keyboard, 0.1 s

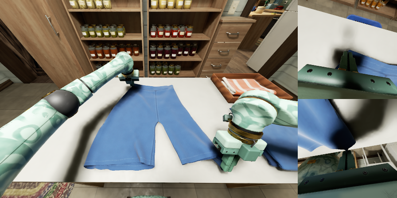R 252 384 67, -8 89 -45, 100 7 -4, 3. L -111 400 527, 2 92 40, 100 -2 -1, 3. Base. Head 0 46. Camera 432, 0 72 70, 100 0 0

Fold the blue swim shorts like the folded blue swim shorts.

R> d9 r5 w3 i1 j1 x2 L> x3
